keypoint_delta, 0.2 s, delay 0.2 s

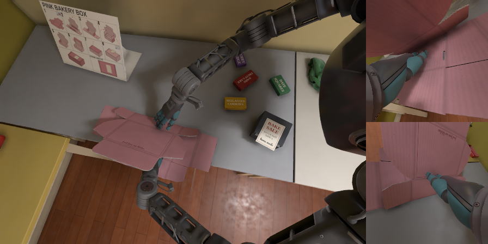R -81 697 260, 18 98 10, -87 21 -44, 28, tips 55 104 74, 26 143 97, 7 150 106, -18 145 98. L -186 789 77, -3 99 13, 16 13 -98, 30, tips 55 -104 74, 26 -143 96, 9 -154 101, -18 -145 97. Base. Camera 1545, -8 95 31, 100 9 0

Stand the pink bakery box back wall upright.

R490507485529486512524500511t500500500i500500500m499502497r500500500 L504507503501497506507504476i500500500m502515513r500500500 B500500500
